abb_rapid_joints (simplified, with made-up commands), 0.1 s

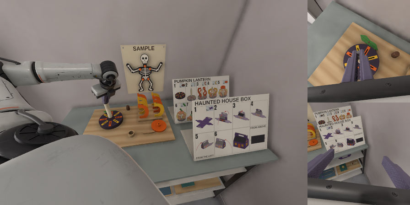R joints 77 105 -14 112 -47 88 6, 311 -353 512, 69 46 -57, 48 -87 -12, 128. L joints 55 110 -59 121 -113 94 112, 258 632 182, -7 55 -83, 99 14 1, 6. Torso joints 400. Base. Head 47 36. Camera 129 64 535, 55 60 -58, 74 -68 0
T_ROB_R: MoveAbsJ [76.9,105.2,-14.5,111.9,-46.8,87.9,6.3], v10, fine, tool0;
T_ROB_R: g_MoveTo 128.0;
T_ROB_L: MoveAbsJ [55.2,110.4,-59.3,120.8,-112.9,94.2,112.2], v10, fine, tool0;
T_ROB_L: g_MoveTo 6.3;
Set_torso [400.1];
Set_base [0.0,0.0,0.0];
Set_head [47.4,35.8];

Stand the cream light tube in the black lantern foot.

T_ROB_R: MoveAbsJ [76.8,105.2,-14.4,111.9,-46.8,88.0,6.3], v10, fine, tool0;
T_ROB_L: MoveAbsJ [55.2,110.6,-59.4,120.9,-112.8,94.1,112.1], v10, fine, tool0;
T_ROB_L: g_MoveTo 42.3;
Set_base [-0.2,-0.1,0.0];
